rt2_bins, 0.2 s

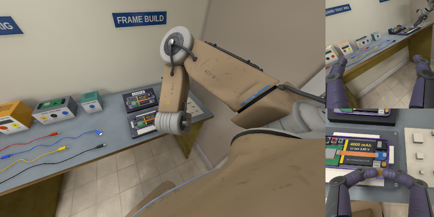R 387 -270 860, 67 -14 -73, -22 -98 -1, 7, tips 0 -12 130, 0 12 131. L 170 485 979, 72 -69 -7, -69 -68 -25, 126, tips 0 75 146, 0 -74 147. Base. Head -37 45. Camera 86 -45 1333, 56 -42 -71, -60 -80 0

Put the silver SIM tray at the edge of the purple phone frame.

0 126 134 124 128 128 128 255 128 128 128 128 128 128 128 127 128 128 128 128 0 128 128 128 128 128 128 128 128 128 128 128
